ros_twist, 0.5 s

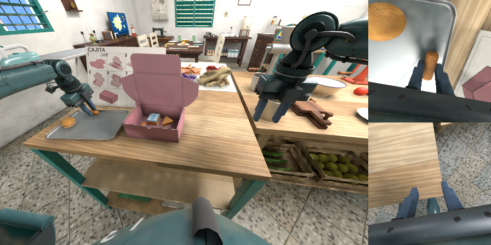R 438 -201 962, 1 0 -100, 0 -100 0, 45. L 547 518 848, 16 0 -99, 99 -2 16, 22. Base. Camera 114 10 1190, 76 9 -64, 12 -99 0

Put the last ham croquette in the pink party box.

right_twist: {linear: {x: 0.000, y: 0.000, z: 0.000}, angular: {x: 0.00, y: 0.00, z: 0.00}}
right_gripper: {position: 0.045}
left_twist: {linear: {x: -0.028, y: -0.050, z: 0.103}, angular: {x: 0.02, y: 0.02, z: -0.20}}
left_gripper: {position: 0.022}
cmd_vel: {linear: {x: 0.000, y: 0.000}, angular: {z: 0.000}}
